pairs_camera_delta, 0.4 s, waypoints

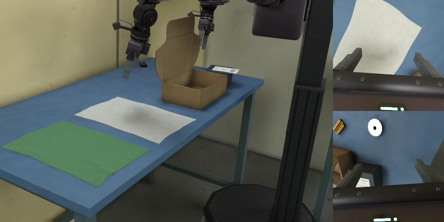R 178 -330 1994, -17 98 5, 26 -1 96, 110. L -132 -150 1442, -29 85 44, 15 -42 90, 110. Base. Camera 560, 5 -93 -37

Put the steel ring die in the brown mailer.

R: position x=-16 y=-14 z=-2 rotation rx=+5.9 ry=-5.4 rz=-3.1 | L: position x=+0 y=+0 z=+0 | base forward=+0 left=+0 turn_left=+0.0
